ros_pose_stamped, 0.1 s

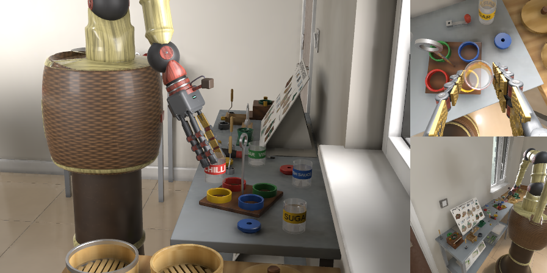R 396 -465 146, 47 -19 -86, -36 -93 1, 52. Camera 472 -1832 603, -7 96 -29, 100 7 1
pose: {position: {x: 0.3962, y: -0.4649, z: 0.1464}, orientation: {x: 0.949, y: -0.174, z: 0.257, w: 0.051}}
gripper: {position: 0.0525}

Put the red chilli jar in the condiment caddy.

pose: {position: {x: 0.4105, y: -0.4126, z: 0.1467}, orientation: {x: 0.952, y: -0.163, z: 0.256, w: 0.044}}
gripper: {position: 0.0428}
